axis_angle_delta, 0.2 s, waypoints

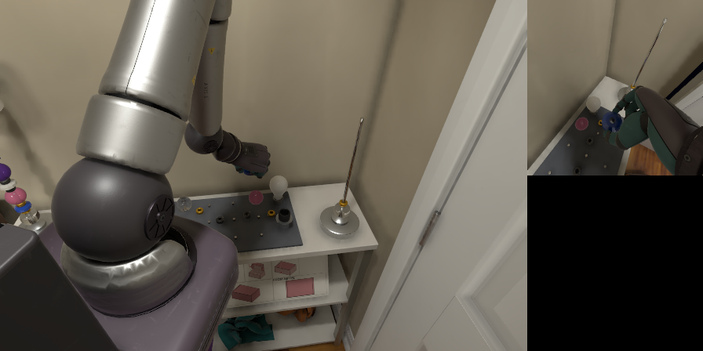R 501 9 249, 36 22 -91, 51 -86 0, 22, tips 16 20 124, 15 70 125, 6 44 63, -10 41 57, -22 41 52. Base. Camera -117 -219 765, 74 23 -64, 30 -95 0

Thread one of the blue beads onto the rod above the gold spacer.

position: 1.3 -5.4 5.0; rotation: -0.03 -0.04 -1.00 10.0; gripper: 0.8; thumb: 0.1 1.6 -0.3; index: 0.2 -1.5 -0.3; middle: 0.0 0.0 0.0; ring: -0.1 0.1 -0.1; little: 0.0 0.0 0.0
base: 0.0 0.0 0.0
